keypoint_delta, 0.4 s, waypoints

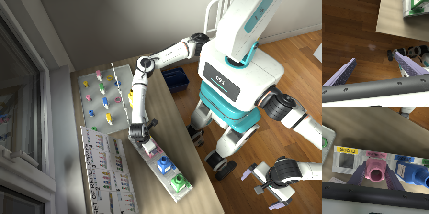R -73 1064 463, 16 98 13, 60 1 -80, 54. L 366 915 207, 0 100 0, -60 0 80, 128. Base. Camera 1168, -2 83 56, 100 2 0

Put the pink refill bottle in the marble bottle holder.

R500500500487499518513500483 L500500500 B500500500
